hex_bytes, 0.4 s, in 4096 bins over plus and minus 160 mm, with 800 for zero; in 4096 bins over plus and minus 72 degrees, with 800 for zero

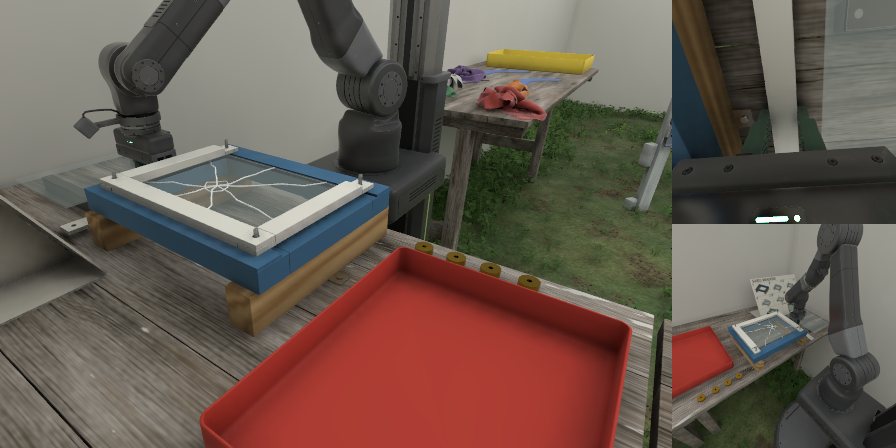R -334 320 725, 0 100 0, -81 0 59, 29. Base. Camera 336, 0 46 89, 100 -1 0

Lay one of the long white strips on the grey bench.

7F97F680780080080099C800800800
